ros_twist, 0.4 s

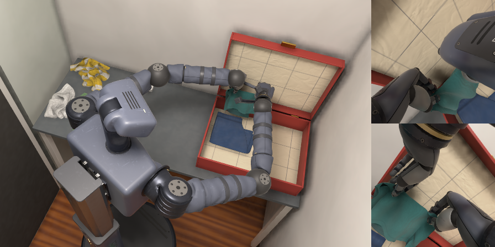R 757 -120 242, 39 12 -91, 79 47 40, 3, tips 15 37 125, 20 55 127, 3 55 126, -13 48 122, -28 49 109. L 711 -21 241, 1 9 -100, -95 -31 -4, 1, tips 16 -32 123, 21 -49 125, 2 -47 125, -13 -47 121, -28 -49 109. Base. Camera -253 -478 1484, 44 33 -83, 68 -73 7

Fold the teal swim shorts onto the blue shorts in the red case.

right_twist: {linear: {x: 0.018, y: 0.007, z: -0.056}, angular: {x: 0.00, y: 0.00, z: 0.00}}
right_gripper: {position: 0.000}
right_thumb: {thumb_x: 0.000, thumb_y: 0.000, thumb_z: 0.000}
right_index: {index_x: 0.000, index_y: 0.000, index_z: 0.000}
right_middle: {middle_x: 0.000, middle_y: 0.000, middle_z: 0.000}
right_ring: {ring_x: 0.000, ring_y: 0.000, ring_z: 0.000}
right_little: {little_x: 0.000, little_y: 0.000, little_z: 0.000}
left_twist: {linear: {x: 0.019, y: 0.007, z: -0.056}, angular: {x: 0.00, y: 0.00, z: 0.00}}
left_gripper: {position: 0.000}
left_thumb: {thumb_x: 0.000, thumb_y: 0.000, thumb_z: 0.000}
left_index: {index_x: 0.000, index_y: 0.000, index_z: 0.000}
left_middle: {middle_x: 0.000, middle_y: 0.000, middle_z: 0.000}
left_ring: {ring_x: 0.000, ring_y: 0.000, ring_z: 0.000}
left_little: {little_x: 0.000, little_y: 0.000, little_z: 0.000}
cmd_vel: {linear: {x: 0.000, y: 0.000}, angular: {z: 0.000}}
